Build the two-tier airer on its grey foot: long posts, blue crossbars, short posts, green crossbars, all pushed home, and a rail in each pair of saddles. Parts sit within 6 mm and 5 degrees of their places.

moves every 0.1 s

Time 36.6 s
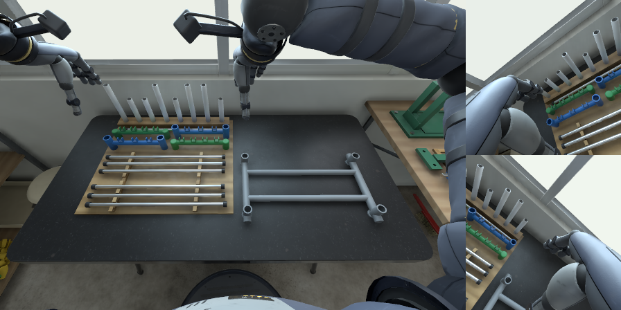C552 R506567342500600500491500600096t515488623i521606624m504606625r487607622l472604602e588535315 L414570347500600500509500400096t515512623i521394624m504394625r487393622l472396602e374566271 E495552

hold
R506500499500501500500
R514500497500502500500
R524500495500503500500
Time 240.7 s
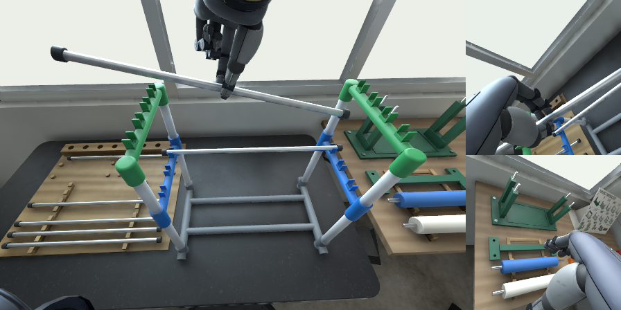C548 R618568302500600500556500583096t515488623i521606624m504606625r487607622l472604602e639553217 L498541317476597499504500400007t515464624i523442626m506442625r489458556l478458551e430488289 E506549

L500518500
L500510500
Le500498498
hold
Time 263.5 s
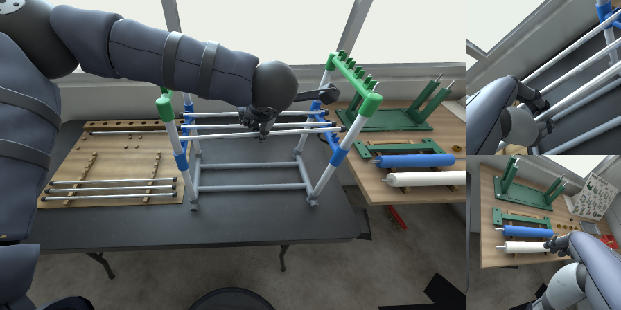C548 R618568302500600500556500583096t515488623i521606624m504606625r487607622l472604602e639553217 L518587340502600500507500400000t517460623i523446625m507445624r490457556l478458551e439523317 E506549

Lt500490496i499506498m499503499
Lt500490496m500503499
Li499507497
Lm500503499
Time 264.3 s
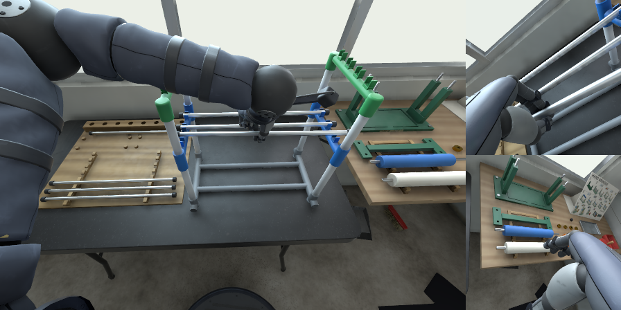C548 R618568302500600500556500583096t515488623i521606624m504606625r487607622l472604602e639553216 L518589340502600500507500400000t516456622i523446625m506449623r490457556l478458551e439524317 E506549

Lt500503500i500496500m500496500
Lt499510501i501491500m500490501r500502502l500501502
Lt499513502i500489501m500486502r500501503l500501503
Lt499512502i500491500m500487502r500502507l501502505
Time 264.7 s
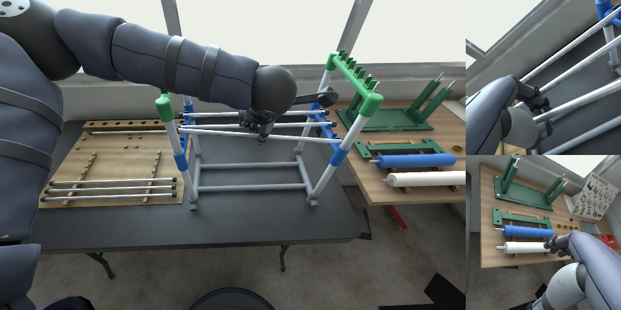C548 R618568302500600500556500583096t515488623i521606624m504606625r487607622l472604602e639553217 L518588340502600500507500400006t516462623i524440625m506442624r490458557l478458552e439524317 E506549

Lt499508501r500500504l501501503
Lt500505501m500498501r500501503
Lt500503500m500501500r500500502l501501503
hold
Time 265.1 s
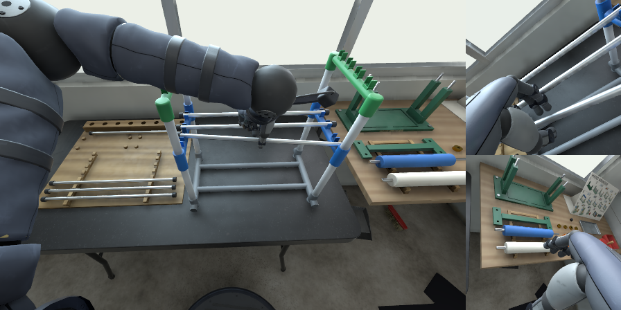C548 R618568302500600500556500583096t515488623i521606624m504606625r487607622l472604602e639553217 L518588340502600500507500400025t515473624i524433625m506432625r490459562l478460556e439524317 E506549

Lr500500502
Lr500500502l500500502
hold
Lr500501501
Lr500501501
hold
L500500500500504501500
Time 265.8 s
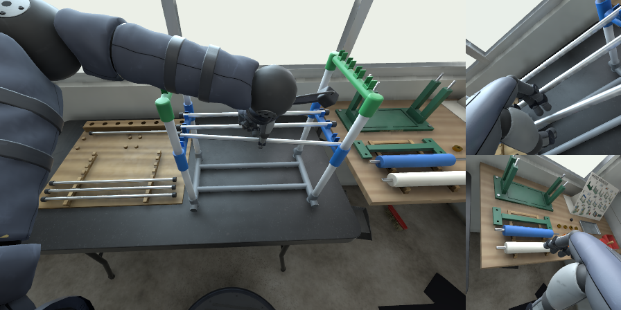C548 R618568302500600500556500583096t515488623i521606624m504606625r487607622l472604602e639553217 L518588340502600500507500400026t515473624i524433625m506433625r490460566l478461560e439524317 E506549

L500500500500509502500
L499500500500509502500
L499500500500508501500e495496498
hold
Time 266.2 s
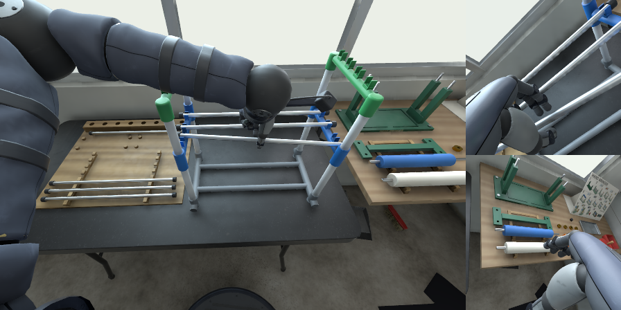C548 R618568302500600500556500583096t515488623i521606624m504606625r487607622l472604602e639553217 L518589340500600500496500400026t515473624i524433625m506433625r490460566l478461560e437523316 E506549

hold
hold
hold
Lt500496500i500504500m500505500
hold
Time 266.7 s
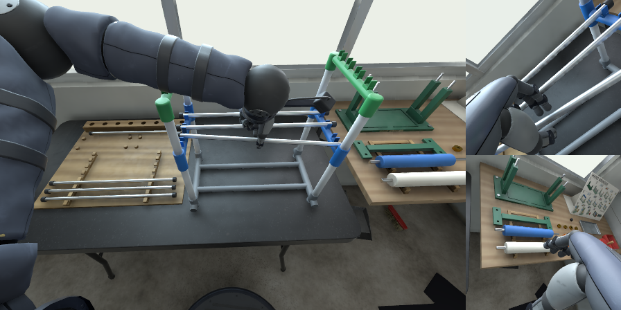C548 R618568302500600500556500583096t515488623i521606624m504606625r487607622l472604602e639553216 L518589340500600500493500400025t515473624i524433625m506433625r490460566l478461560e436523316 E506549

Lt500496500i500504500m500505500
Lt500496500i500504500m500505500
Li500504500m500505500
Lt500497500i500504500m500505500
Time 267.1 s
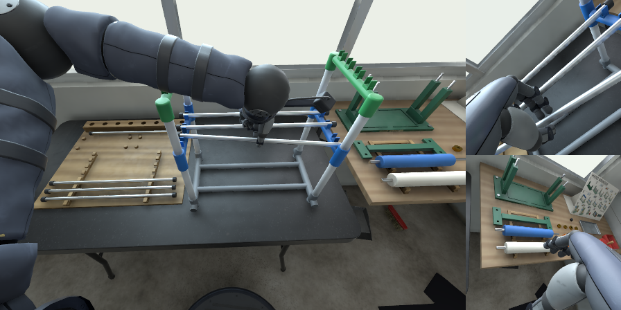C548 R618568302500600500556500583096t515488623i521606624m504606625r487607622l472604602e639553217 L518589340500600500493500400013t515468624i524439625m506440625r490460566l478461560e436523316 E506549

Lt500496500i500504500m500505500
Li500504500m500503500
Lt500501500i500505500m500500499
Lt500499500i500502500m500502499
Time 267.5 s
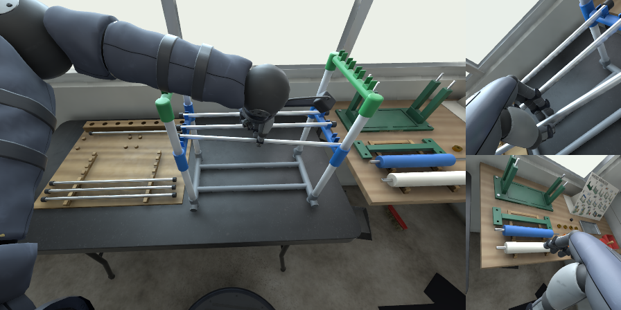C548 R618568302500600500556500583096t515488623i521606624m504606625r487607622l472604602e639553217 L518589340500600500493500400009t515467625i524443626m506443626r490460566l478461560e436523316 E506549

Lt500492498i499502499m500505498r500500499l501500499
Lt501483495i499505498m500508497r500500497l501500497
Lt502479493i498507497m499509496
Lm499509496r500500497
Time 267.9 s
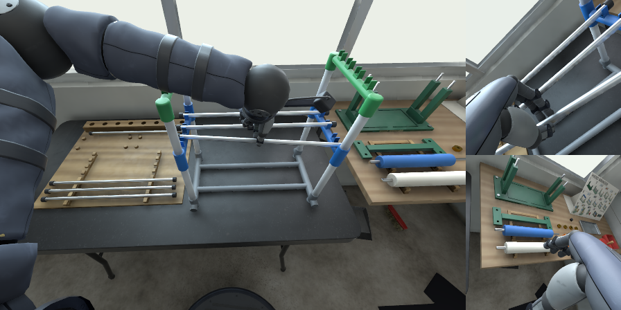C548 R618568302500600500556500583096t515488623i521606624m504606625r487607622l472604602e639553217 L518589340500600500493500400006t515465624i523444625m506444625r490460563l479461557e436523316 E506549

Li498508496m499510495r500500497l501500497
L500500500i499508497
Lr500500497
Lr500499497l500500498
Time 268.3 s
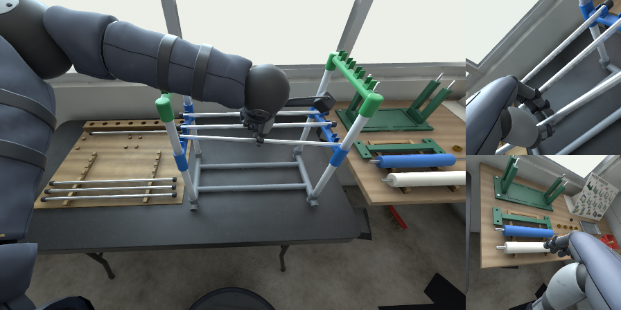C548 R618568302500600500556500583096t515488623i521606624m504606625r487607622l472604602e639553217 L518588340500600500493500400006t515465624i524444625m506444625r490460560l479461555e436523316 E506549

hold
L500497500r500499497l500499498
L500491500
L500484500
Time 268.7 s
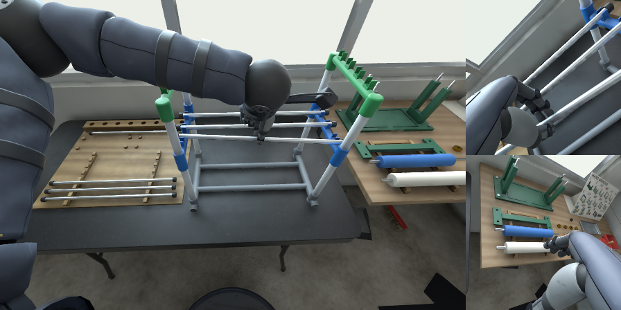C548 R618568302500600500556500583096t515488623i521606624m504606625r487607622l472604602e639553216 L518586340500600500493500400006t515465625i524444625m506444625r490459557l479460552e436522316 E506549

L499479500m499509496r500499499l500499499
L499480499
L500484499
L500490500r499499499l500499499
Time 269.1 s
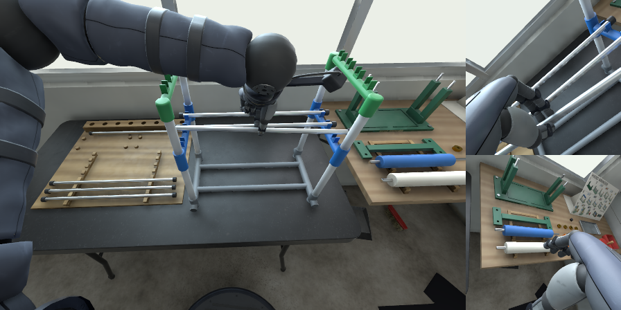C548 R618568302500600500556500583096t515488623i521606624m504606625r487607622l472604602e639553217 L518578340500600500493500400006t515465625i524444625m505445625r490458557l478459551e435519315 E506549

L500495501
hold
hold
hold
L499505500500498500500
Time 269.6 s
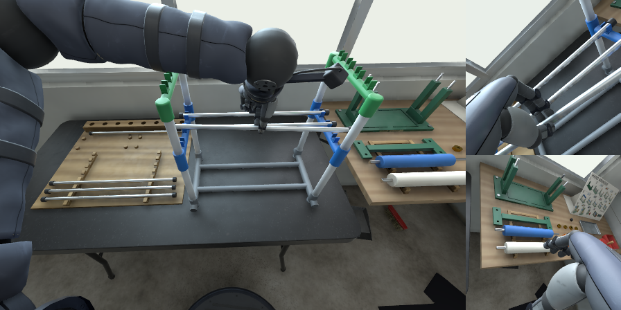C548 R618568302500600500556500583096t515488623i521606624m504606625r487607622l472604602e639553217 L518578340500600500493500400006t515465625i524444625m505445625r490458556l478458551e435518314 E506549

L499509500500496500500
L499510500500495500500
L500508501500496500500
L500504500500498500500
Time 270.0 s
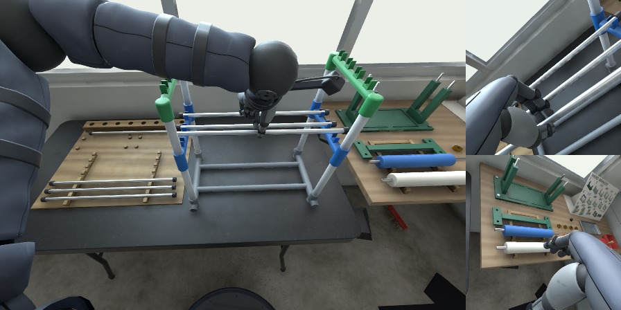C548 R618568302500600500556500583096t515488623i521606624m504606625r487607622l472604602e639553216 L517581340500600500499500400006t515465625i524444625m505445625r490458556l478458551e437520315 E506549

hold
hold
hold
L500502501
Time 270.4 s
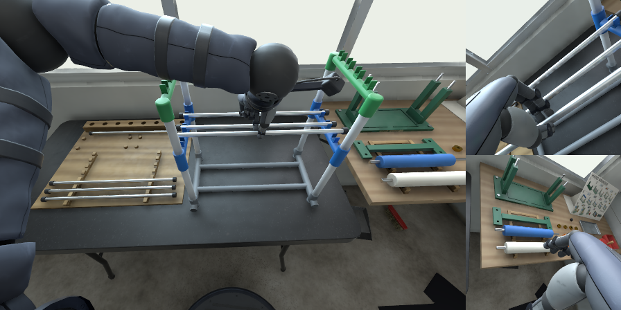C548 R618568302500600500556500583096t515488623i521606624m504606625r487607622l472604602e639553217 L517582341500600500500500400006t515465625i524444625m505445625r490458556l478458551e437520315 E506549

L500505501
L500507500
L499508499
L499509499t501481493m500509496r500499500
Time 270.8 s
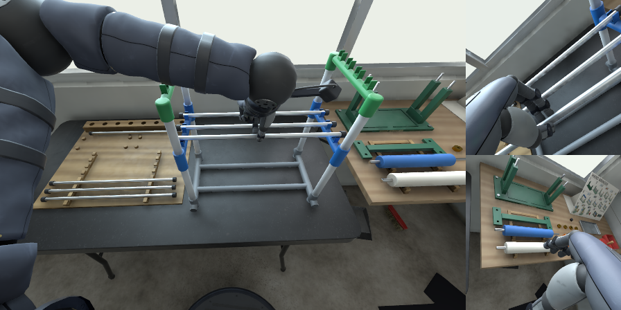C548 R618568302500600500556500583096t515488623i521606624m504606625r487607622l472604602e639553217 L517585341500600500500500400006t515465625i524444625m505445625r490458556l478458551e437522316 E506549

L500508500
L500507500
L500505500
hold
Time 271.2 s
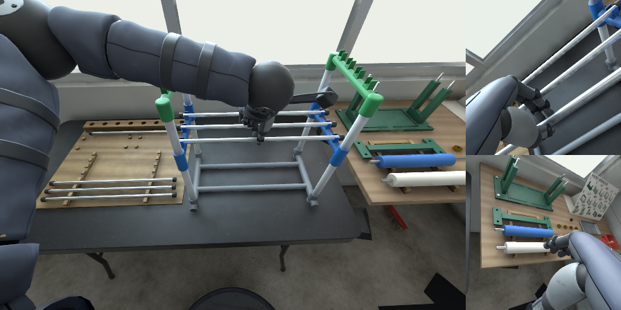C548 R618568302500600500556500583096t515488623i521606624m504606625r487607622l472604602e639553217 L517588341500600500500500400006t515465624i524444625m506445625r490457556l478458551e438523317 E506549

hold
L500501500t500485495i499506498m500507497
Lt500495498i500502499m500502499
L500500500t500501500i500499500m500499500
Lt500502500i500498500m500498500
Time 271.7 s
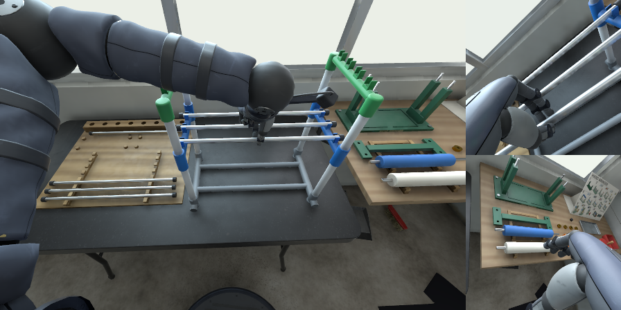C548 R618568302500600500556500583096t515488623i521606624m504606625r487607622l472604602e639553217 L517588341500600500500500400007t515466625i524444625m506444625r490457556l478458551e438523317 E506549

Lt500503500i500497500m500497500
Lt500504500i500496500m500496500
Li500495500m500494500r500502503l500502504
Lt500501500r500503504l500501503
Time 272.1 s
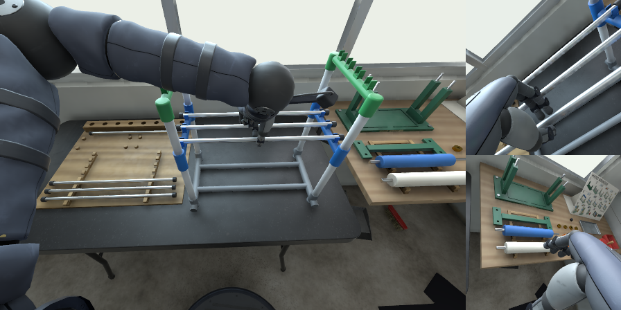C548 R618568302500600500556500583096t515488623i521606624m504606625r487607622l472604602e639553217 L517588341500600500500500400016t515470625i524439625m506439625r490458557l478459551e438523317 E506549

Lr500501505l501502506
Lr500500503l501500503
Lr500500502l500500503
L500499500r500500502l500500502
